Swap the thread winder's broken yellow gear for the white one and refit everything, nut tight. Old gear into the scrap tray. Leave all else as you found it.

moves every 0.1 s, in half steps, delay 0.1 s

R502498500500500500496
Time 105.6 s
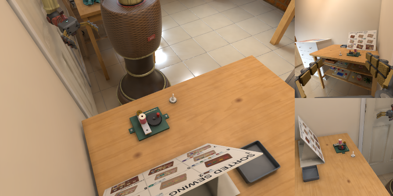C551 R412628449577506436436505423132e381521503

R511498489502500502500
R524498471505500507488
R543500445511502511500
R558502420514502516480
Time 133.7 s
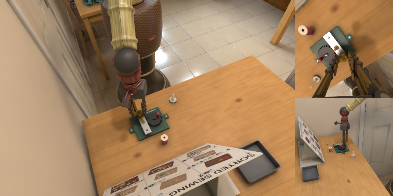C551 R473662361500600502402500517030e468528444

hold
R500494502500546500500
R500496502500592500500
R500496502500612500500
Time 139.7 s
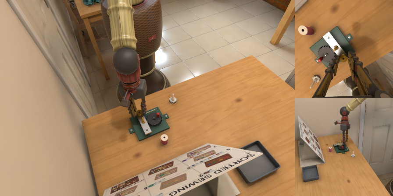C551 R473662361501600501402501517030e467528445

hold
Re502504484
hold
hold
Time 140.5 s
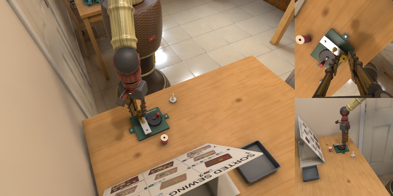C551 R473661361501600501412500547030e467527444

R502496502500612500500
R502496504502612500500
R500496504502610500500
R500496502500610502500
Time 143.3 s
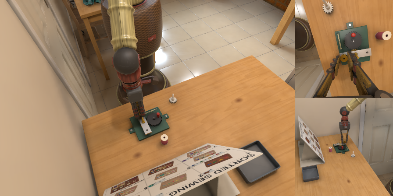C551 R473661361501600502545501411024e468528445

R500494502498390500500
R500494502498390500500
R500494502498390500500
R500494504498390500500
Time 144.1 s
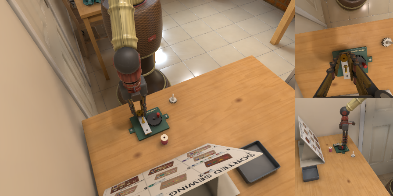C551 R473661361500600501587499549024e468528445

R500492504500390500500
R500492504500390500500
R498492504498390500500
R498492504498390500500
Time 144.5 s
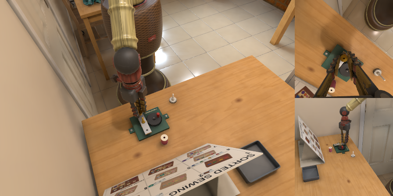C551 R474661361500600501535499594024e468528445

R500496504500390500500
R500496504500390502500
R500496502500390500500
R500496502498396500500
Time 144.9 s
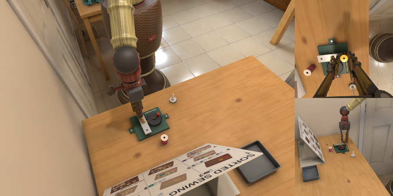C551 R473661361500600501448499585024e467528445

R500496502498434500500
hold
R500496502500496500500
hold
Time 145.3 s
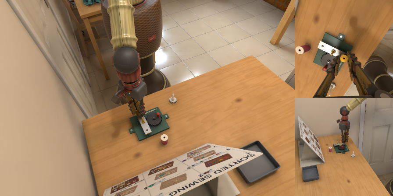C551 R473661361501600501419500559024e467528445

hold
R498472504500506502500
R492454501500516502500
R461454489500544500500
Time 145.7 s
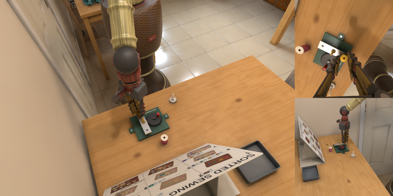C551 R473658361500600501421499561024e467525446

R426478481502572498500
R407500471502590498500
R411516471502592500500
R440534481502584502500
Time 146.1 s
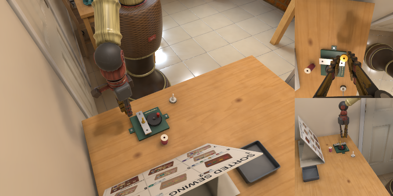C551 R458655356502600502463498593024e458529443

R469548492500572502500
R492552501500556502500
R500544502500542502500
R500532502500528502500
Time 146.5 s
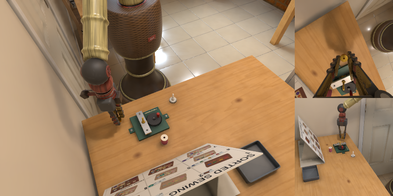C551 R452665354501600503510497599024e456537440

R500522504500516500500
R500510502498508500500
R500504502498502500511
R500502504500500500500
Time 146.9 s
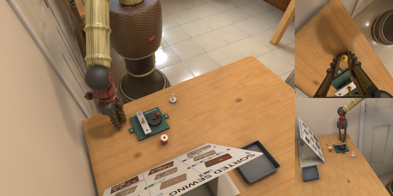C551 R451670354501600502522498598024e456539439

hold
R502498502
hold
hold
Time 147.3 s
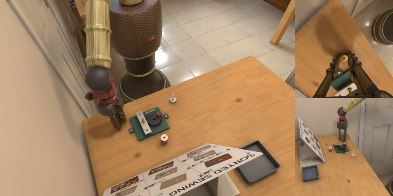C551 R452671354501600503521497598032e456540438

hold
hold
hold
R500474504500506500500
R500448504500516500500
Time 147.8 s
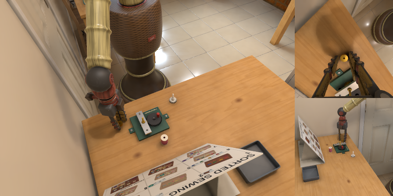C551 R452670354501600503523497597035e456539439

R504416502498536502500
R516404502500556502503
R549414498500570500500
R581442496502574500504
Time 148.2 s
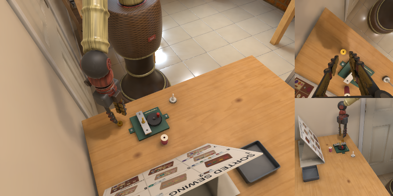C551 R456652353501600501556498583035e458528443

R593474495502566500500
R587492494500554502500
R567504498500542500500
R548508500500534500500
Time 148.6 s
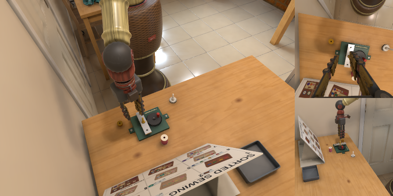C551 R474650352500600501585499553039e467529443

R528512503500526498500
R516512504500518498500
R506506503
R502500502498502500500
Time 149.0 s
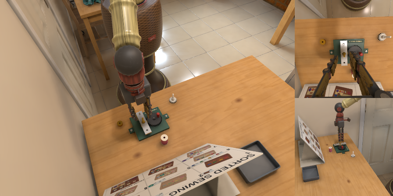C551 R478653352501600502591499541039e470531442

Re504504486
hold
R500496502500500500500
hold
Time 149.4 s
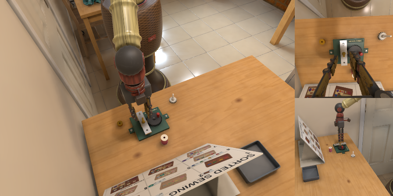C551 R478653351500600501591499541039e470530442

R500498504
R500512504
R500530504
R500538504
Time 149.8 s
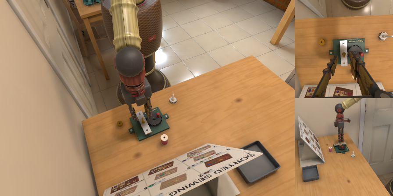C551 R478657352500600501591499540039e470532441

R500534504
R500526504
R500518504
R500508504
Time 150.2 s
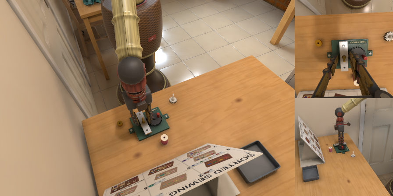C551 R477663352500600501591499540039e470536440

R500504504500500500482
R500502502
hold
hold
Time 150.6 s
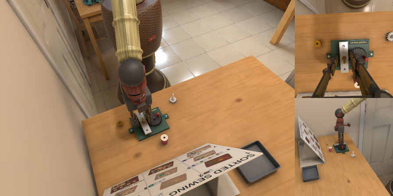C551 R477665352500600502591499540037e470537439

hold
hold
hold
hold
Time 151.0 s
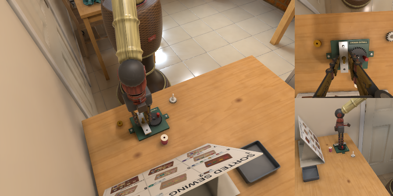C551 R477665352501600501591499540027e470537439

hold
R500470504
R500444504
R500420504
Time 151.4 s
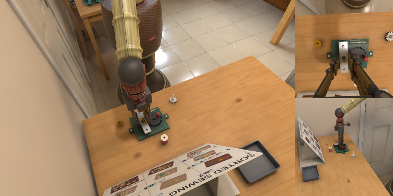C551 R477660352501600501591499540027e470534441

R494416499
R470436466
R441468435
R422504414500500498500
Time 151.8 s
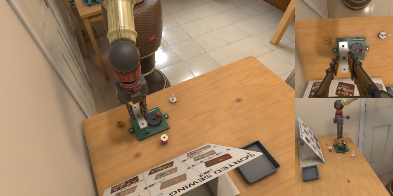C551 R473647347500600501591499541027e468529442

R420528414
R443558441
R471580470498500500500
R491580493
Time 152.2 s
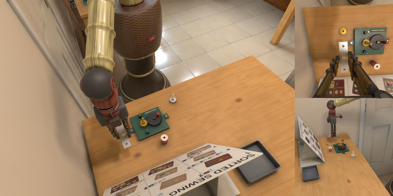C551 R459659331502600503591497540027e460555431

R498564502496500500500
R500544504
R499530506
R502518504
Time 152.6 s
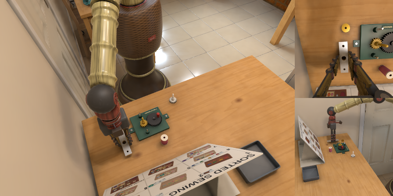C551 R458670331502600501591498540027e459562429

R502508502500500500510
R502502502
hold
R501498506
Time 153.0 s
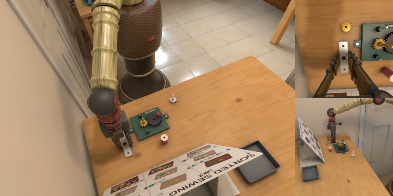C551 R459672331502600501591498540027e459564429

hold
hold
hold
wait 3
R500476504496490502500
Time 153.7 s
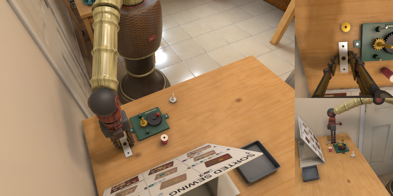C551 R459672331502600501591498540037e459564429

R500452504491476505497
R500422502483450510500
R501410506478426517496
R508412515475412525500
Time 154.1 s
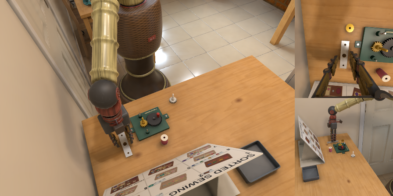C551 R459662331498600493578506563037e461545435

R517428526476410533496
R530448540479410540500
R540464551481412542500
R547478560485416544500
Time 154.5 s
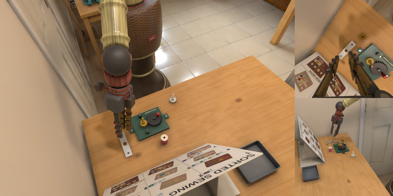C551 R463648337486594471519532593031e468523448

R547486564488424547497
R547492562492430547500
R545496560494436550500e544482537
R544500558494440550500e542490533
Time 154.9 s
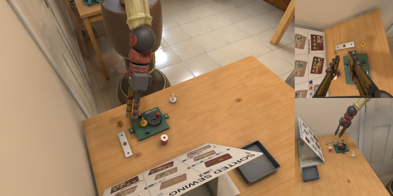C551 R473646349477585453456534583028e477515459

R540502551494442552500
R533506544496448550500
R523504529497458542500
R514510518498470532500
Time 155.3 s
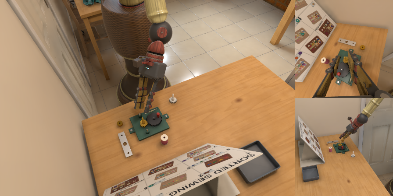C551 R481648359470574439419514556028e483516466

R505512507499480524500
R502508502500486516500
R498502500
hold
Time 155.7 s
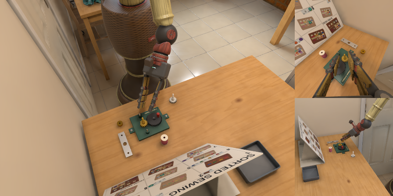C551 R483650360468569435410500544028e485519466

hold
hold
R493512493500500500489
R486528482
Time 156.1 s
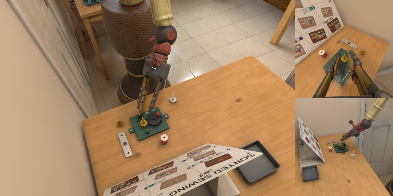C551 R482650360468569435410500544028e485519465

R483536476
R487530476
R490522485498500500500
R493512491
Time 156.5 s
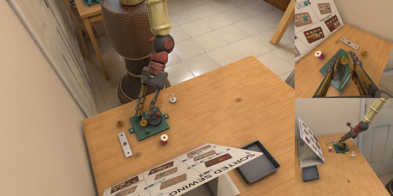C551 R479657355468569435410500544026e484525461

R495506495
R496502498500500500483
R498502500
hold
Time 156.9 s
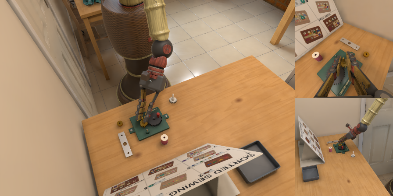C551 R478660353468569435410500544011e484528459

hold
hold
hold
hold
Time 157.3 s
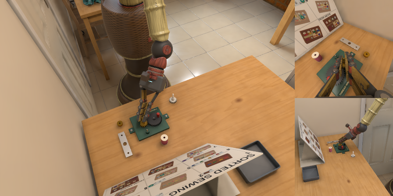C551 R478660353468569435410500544005e484528459

R500498504
hold
hold
R500474504
R506446503500496500500
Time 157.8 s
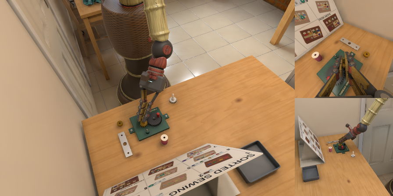C551 R478660353468569435410500544005e484528459

R530424500502488500500
R563424497504484498500
R598446491504480498500
R620474486502480498500
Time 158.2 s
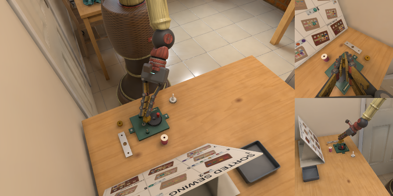C551 R487646352474570433407500536005e486517464

R631492483502480500500
R633494482500480500500
R629494479500480498500
R624492470500480498500
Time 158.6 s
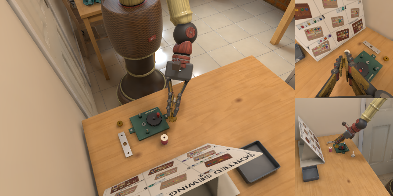C551 R514645347483571432403499523005e497521462

R622492460500478498500
R619494452498478498500
R616494441496480498500
R613494433496480498500
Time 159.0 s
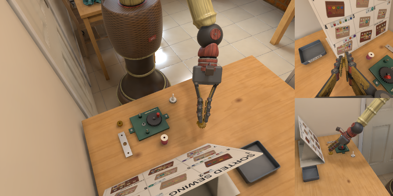C551 R537645339492572431401499510005e505526458

R605496426496480500500
R600496423496480500500
R589502428494480497500
R576506437494482497500
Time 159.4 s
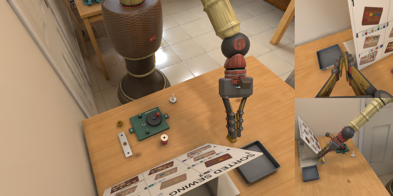C551 R563646322503571430400499495005e515545449

R556514452494484497500
R540518467494486499500
R518522482
R505518493496494500500
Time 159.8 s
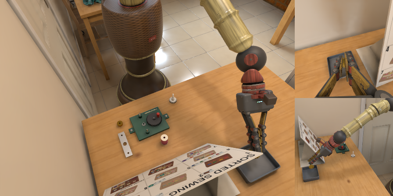C551 R575650312511569429401499484005e518560445

R498508500
hold
hold
hold
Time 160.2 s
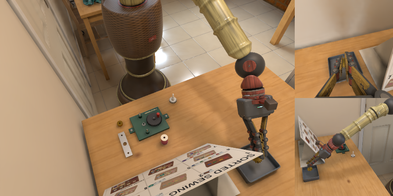C551 R575652311512568428402499482005e518561445

R495498505
hold
R496506503
R498522504
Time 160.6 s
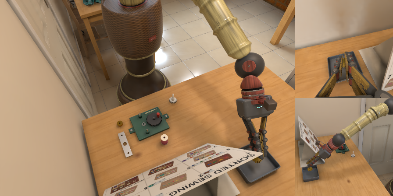C551 R575653311512568428402499483005e517562445

R497534506
R497534506
R497526506
R497516506
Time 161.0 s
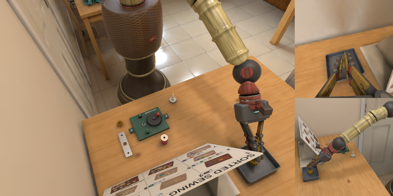C551 R575661311512569428402499483005e518568444

R498506504
R495504505
R495502505500500500514
hold
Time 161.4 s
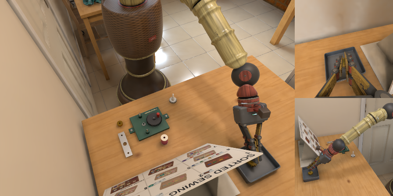C551 R575663311512568428402499483005e518569444

R497498506
hold
hold
R497494506
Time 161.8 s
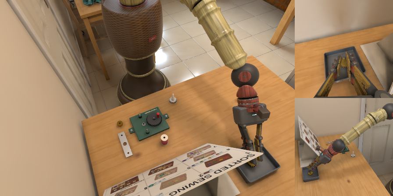C551 R575663311512569428402499483020e518570444

hold
hold
hold
R494472513
R493448521
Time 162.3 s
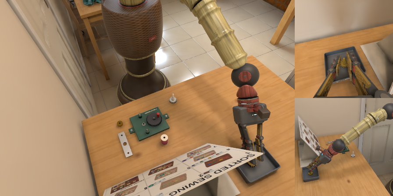C551 R575662312512569428402499483020e518568444

R490422531500504498500
R479426544504508498500
R460442564506510499500
R438470583510512501503
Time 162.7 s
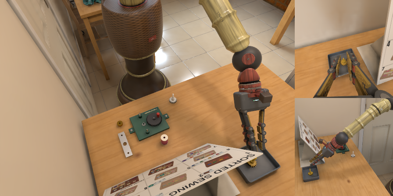C551 R571648320510569429401501487020e516547449

R424488598510514501500
R418492601510514499500
R415496603510514499500
R416498601510516501503
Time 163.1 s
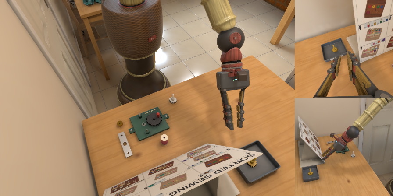C551 R555646340505574432400503496023e510528458

R416502601510516501500
R417502603510514501500
R415502603508514501500
R414504600508516501500
